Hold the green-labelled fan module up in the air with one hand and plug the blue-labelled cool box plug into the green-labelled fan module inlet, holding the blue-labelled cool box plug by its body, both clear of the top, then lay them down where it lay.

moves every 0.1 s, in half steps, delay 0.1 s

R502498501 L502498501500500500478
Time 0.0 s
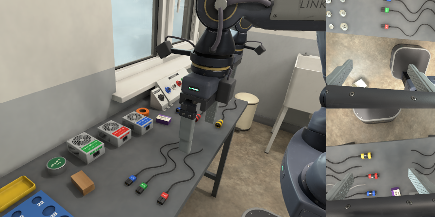C529 R566574433500600500446500416110e642501447 L523561335500600500554500584110e599497316

L495502506501500502500
L485508513501500504500
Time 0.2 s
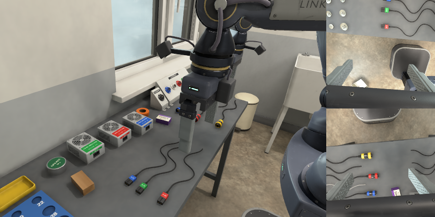C529 R566574433500600500446500416110e642501447 L523561335500600500554500584108e599497316

R502500499 L468520526504500507500
L449532540507502510500
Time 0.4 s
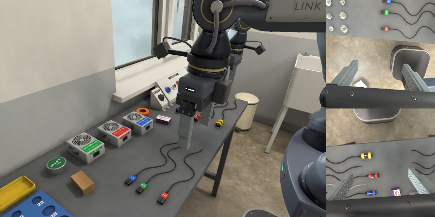C529 R566574433500600500446500416110e642501447 L520562336499600501554500584088e598497317

L434540551508502512500
L425542556508502514500
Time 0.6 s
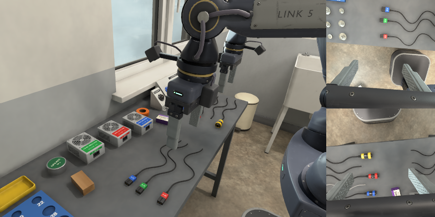C529 R566574433500600500446500416110e641501447 L514566341495600504554500584088e594498318

L424544558511500516500
L422544559511500516500
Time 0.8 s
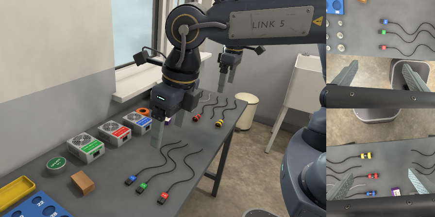C529 R566574433500600500446500416110e642501447 L506571347490599507555500584088e588499320

L422546559511502516500
L420546562510502518500
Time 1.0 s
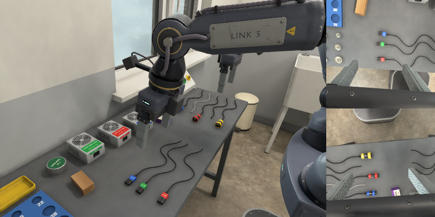C529 R566574433500600500446500416110e642501447 L498576353486598510555499584088e582502323

L422544561510502518500
L422544561512502517500
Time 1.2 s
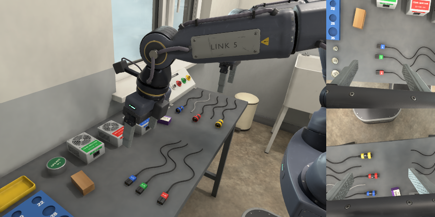C529 R566574433500600500446500416110e642501447 L492579357482597513555499583088e575505326

L422544559511502516500
L420546560511500516500
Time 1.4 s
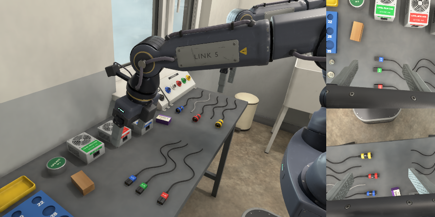C529 R566574433500600500446500416110e642501447 L482586365475595518556499583088e569508329

L422544561509500516500
L424544558509502516500
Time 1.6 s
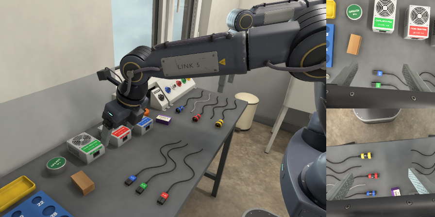C529 R566574433500600500446500416110e642501447 L473591371471593521556499583088e563513332

L422542559510502518500
L422544559512502517500
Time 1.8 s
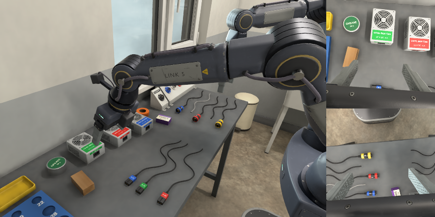C529 R566574433500600500446500416110e642501447 L465595377466591524557500582088e557519335

L424542558511502516500
L428540553508500514500
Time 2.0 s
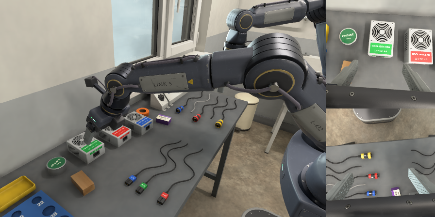C529 R566574433500600500446500416110e642501447 L457600383461588528558500582088e552525339

L444530542508500512500
L462520532505500511500
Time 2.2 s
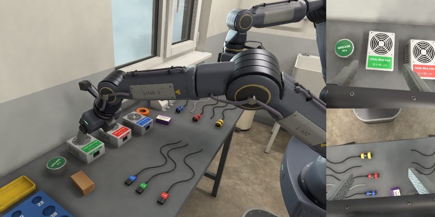C529 R566574433500600500446500416110e642501447 L450604388458586530557500582088e547533343

L476508518504500507500
L492500507
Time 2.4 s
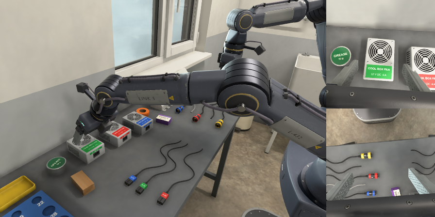C529 R566574433500600500446500416110e642501447 L446606391455584531558500582088e544538345

hold
hold
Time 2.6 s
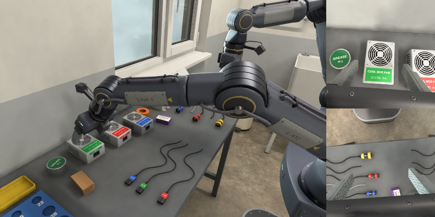C529 R566574433500600500446500416110e642501447 L445607392455583532558500582088e543540346

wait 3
L504496501
hold
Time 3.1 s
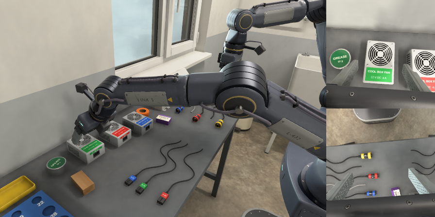C529 R566574433500600500446500416110e642501447 L445607392455583532558500582088e544540346

hold
hold
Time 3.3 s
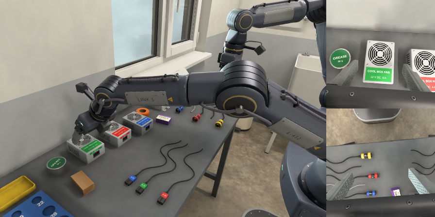C529 R566574433500600500446500416110e642501447 L445606392455583532558500582088e544539346

L499506502
L493520506
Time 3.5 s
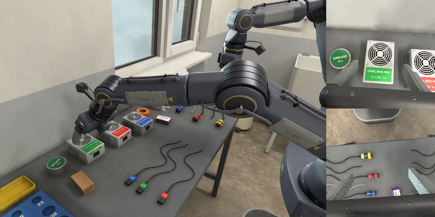C529 R566574433500600500446500416110e642501447 L445606392455583532558500582088e544539346

L484542511
L477556515498500499500
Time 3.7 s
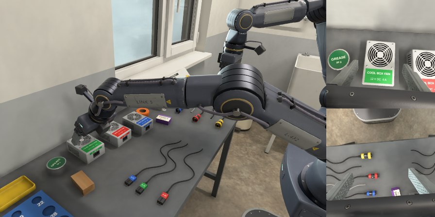C529 R566574433500600500446500416110e642501447 L444609392455583532558500582088e543541346

L474562518
L477558520
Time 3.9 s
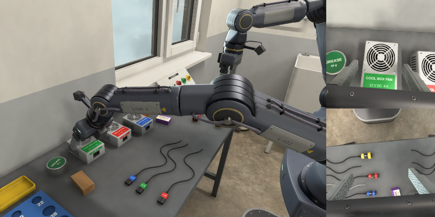C529 R566574433500600500446500416110e642501447 L441616394456584531558500582088e541548349

L483542513
L490526509
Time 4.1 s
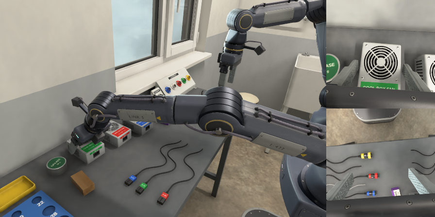C529 R566574433500600500446500416110e642501447 L439620396456584531558500582088e539557352

L495510504
hold
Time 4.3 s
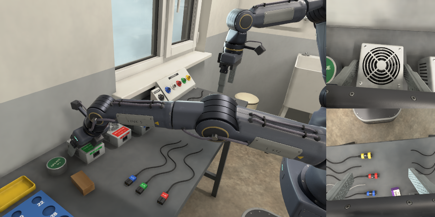C529 R566574433500600500446500416110e642501447 L437624397456584531558500582088e538562354

hold
L504496501500500500470
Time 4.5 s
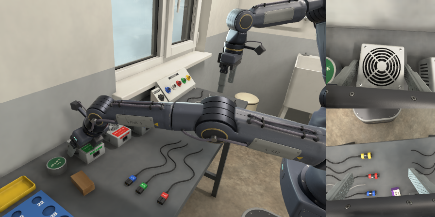C529 R566574433500600500446500416110e642501447 L437624397455584531558500582088e538564355

hold
L504498501
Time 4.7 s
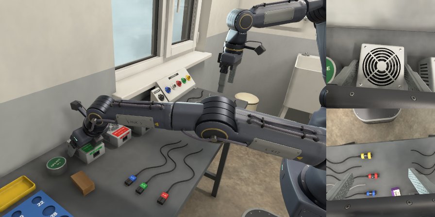C529 R566574433500600500446500416110e642501447 L437624397456584531558500582088e538564355

hold
hold
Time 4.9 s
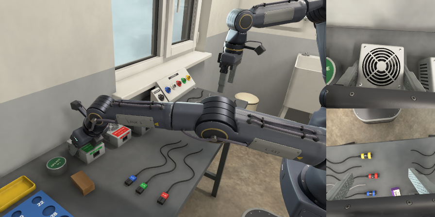C529 R566574433500600500446500416110e642501447 L437624397456584531558500582075e538564355

hold
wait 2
L508490498
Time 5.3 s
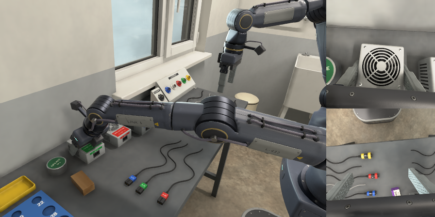C529 R566574433500600500446500416110e642501447 L437624397456584531558500582075e538564355

L516482491
L533478478
